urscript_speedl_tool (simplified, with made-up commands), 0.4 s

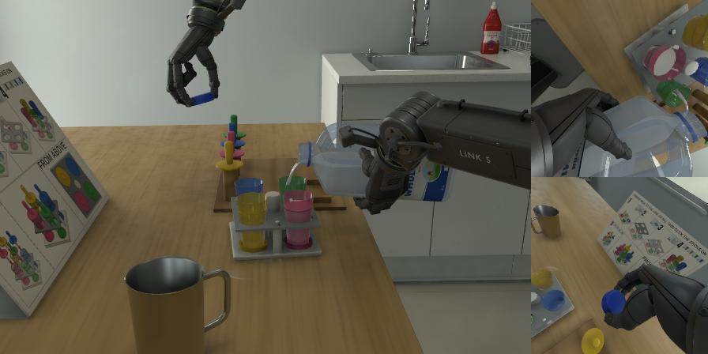R -114 196 990, 26 95 -13, -87 17 -47, 34, tips 13 15 104, 20 62 105, 5 62 105, -9 36 47, -18 35 43. L 145 305 883, -23 13 96, -11 -99 10, 61, tips 2 -4 105, 19 -77 105, 4 -80 105, -9 -84 102, -22 -87 86. Base. Camera 407, 0 33 94, 100 1 0

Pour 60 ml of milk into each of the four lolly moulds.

right: speedl(in_tool([0.000, 0.000, 0.000, 0.00, 0.00, 0.00]), a=5)
right: rq_move(194)
right: set_thumb([0.000, 0.000, 0.000])
right: set_index([0.000, 0.000, 0.000])
right: set_middle([0.000, 0.000, 0.000])
right: set_ring([0.000, 0.000, 0.000])
right: set_little([0.000, 0.000, 0.000])
left: speedl(in_tool([0.000, 0.000, 0.000, 0.00, 0.00, 0.00]), a=5)
left: rq_move(110)
left: set_thumb([0.000, 0.000, 0.000])
left: set_index([0.000, 0.000, 0.000])
left: set_middle([0.000, 0.000, 0.000])
left: set_ring([0.000, 0.000, 0.000])
left: set_little([0.000, 0.000, 0.000])
set_base([0.000, 0.000, 0.000])
